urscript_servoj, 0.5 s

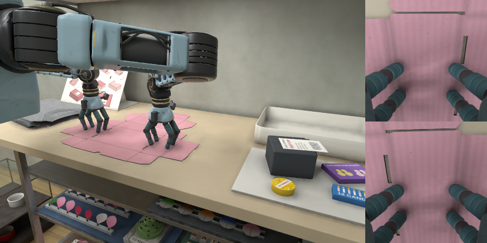R joints 81 51 -101 100 -99 74 -38, 466 -225 867, 0 0 -100, -2 -100 0, 51, tips 19 -33 131, 19 34 131, -19 33 131, -19 -33 131. L joints 73 30 -91 91 -105 81 -29, 473 95 867, 0 0 -100, -2 -100 0, 51, tips 18 33 131, 19 -34 131, -19 -33 131, -19 34 131. Torso joints 725. Base. Camera -233 -636 1223, 85 40 -33, 43 -90 1
servoj([1.4116, 0.8933, -1.7576, 1.7491, -1.7337, 1.2848, -0.6586]) # right
rq_move(140) # right
set_thumb([0.019, -0.033, 0.131]) # right
set_index([0.019, 0.034, 0.131]) # right
set_middle([-0.019, 0.033, 0.131]) # right
set_ring([-0.019, -0.033, 0.131]) # right
servoj([1.2776, 0.5227, -1.5846, 1.5934, -1.8279, 1.4165, -0.4990]) # left
rq_move(140) # left
set_thumb([0.018, 0.033, 0.131]) # left
set_index([0.019, -0.034, 0.131]) # left
set_middle([-0.019, -0.033, 0.131]) # left
set_ring([-0.019, 0.034, 0.131]) # left
set_torso([0.725])
set_base([0.000, 0.000, 0.0000])

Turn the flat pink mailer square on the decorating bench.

servoj([1.4231, 1.0690, -1.7123, 1.9119, -1.6603, 1.2489, -0.6974]) # right
rq_move(141) # right
set_index([0.019, 0.033, 0.131]) # right
set_middle([-0.019, 0.034, 0.132]) # right
servoj([1.2679, 0.6932, -1.5257, 1.8116, -1.7800, 1.3668, -0.4738]) # left
rq_move(147) # left
set_thumb([0.019, 0.034, 0.131]) # left
set_index([0.019, -0.031, 0.131]) # left
set_middle([-0.019, -0.032, 0.131]) # left
set_ring([-0.019, 0.033, 0.131]) # left
set_base([0.000, 0.000, -0.0001])
